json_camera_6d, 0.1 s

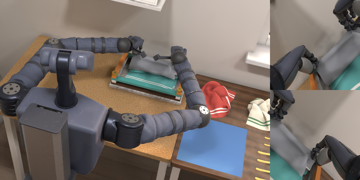R 195 -145 1997, 3 44 90, 7 -89 44, 0, tips 15 32 123, 21 45 124, 5 43 124, -13 47 122, -28 49 110. L 14 -190 2023, 3 45 89, -51 77 -37, 0, tips 14 -40 122, 21 -46 124, 2 -46 125, -13 -47 122, -28 -49 110. Base. Camera 2144, 8 -72 -69
{"right": {"position": [0.195, -0.145, 1.997], "rotation": [-0.997, -0.056, 0.056, 0.075, -0.894, 0.442], "gripper": 0.000, "thumb": [0.015, 0.032, 0.123], "index": [0.021, 0.045, 0.124], "middle": [0.005, 0.043, 0.124], "ring": [-0.013, 0.047, 0.122], "little": [-0.028, 0.049, 0.110]}, "left": {"position": [0.014, -0.190, 2.023], "rotation": [0.857, 0.449, -0.252, -0.514, 0.771, -0.374], "gripper": 0.000, "thumb": [0.014, -0.040, 0.122], "index": [0.021, -0.046, 0.124], "middle": [0.002, -0.046, 0.125], "ring": [-0.013, -0.047, 0.122], "little": [-0.028, -0.049, 0.110]}, "base": [0.000, 0.000, 0.000]}

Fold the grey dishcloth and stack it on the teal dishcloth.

{"right": {"position": [0.199, -0.153, 2.006], "rotation": [-0.996, -0.050, 0.068, 0.073, -0.915, 0.398], "gripper": 0.000, "thumb": [0.018, 0.060, 0.111], "index": [0.018, 0.029, 0.116], "middle": [0.005, 0.038, 0.119], "ring": [-0.013, 0.047, 0.122], "little": [-0.028, 0.049, 0.110]}, "left": {"position": [0.019, -0.198, 2.032], "rotation": [0.858, 0.453, -0.243, -0.512, 0.793, -0.330], "gripper": 0.000, "thumb": [0.019, -0.064, 0.110], "index": [0.019, -0.029, 0.116], "middle": [0.005, -0.038, 0.120], "ring": [-0.013, -0.047, 0.122], "little": [-0.028, -0.049, 0.110]}, "base": [0.000, 0.000, 0.000]}
